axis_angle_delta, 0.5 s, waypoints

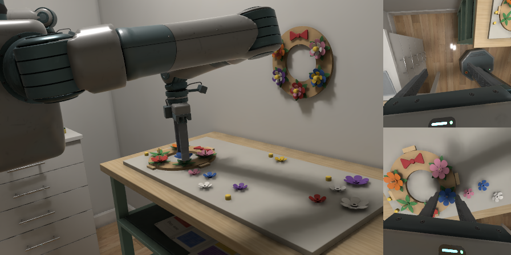R 505 -47 60, 0 0 -100, -48 -88 0, 52. L 353 475 274, 0 0 -100, 0 -100 0, 128. Base. Camera -174 -881 401, 64 73 -23, 74 -67 -9

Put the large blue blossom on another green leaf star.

right position: 0.0 0.0 -1.0; rotation: 0.08 -0.99 -0.15 0.3; gripper: 5.3
left position: 0.0 -0.1 0.1; rotation: 0.73 -0.68 0.04 0.1
base: 0.0 -0.1 0.0
